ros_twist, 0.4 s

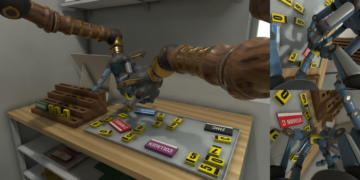R 662 -125 136, 46 65 -61, 83 -6 56, 48, tips 0 -34 178, 34 -1 178, -1 34 178, -36 1 178. L 679 -103 145, -49 -40 -78, -45 -65 62, 8, tips 0 14 179, 142 0 161, 0 -13 179, -140 0 163. Base. Camera -33 -386 377, 91 32 -28, 32 -95 -2

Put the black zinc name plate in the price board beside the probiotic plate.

right_twist: {linear: {x: -0.038, y: -0.076, z: 0.044}, angular: {x: -0.02, y: -0.01, z: 0.02}}
right_gripper: {position: 0.078}
right_thumb: {thumb_x: 0.000, thumb_y: -0.041, thumb_z: 0.000}
right_index: {index_x: 0.040, index_y: 0.001, index_z: 0.000}
right_middle: {middle_x: 0.002, middle_y: 0.041, middle_z: 0.000}
right_ring: {ring_x: -0.042, ring_y: -0.001, ring_z: 0.000}
left_twist: {linear: {x: 0.007, y: 0.066, z: 0.007}, angular: {x: -0.07, y: -0.10, z: -0.12}}
left_gripper: {position: 0.000}
left_thumb: {thumb_x: 0.000, thumb_y: 0.000, thumb_z: 0.000}
left_index: {index_x: -0.022, index_y: 0.000, index_z: 0.015}
left_middle: {middle_x: 0.000, middle_y: 0.003, middle_z: 0.000}
left_ring: {ring_x: 0.018, ring_y: 0.000, ring_z: 0.015}
cmd_vel: {linear: {x: 0.000, y: 0.000}, angular: {z: 0.000}}
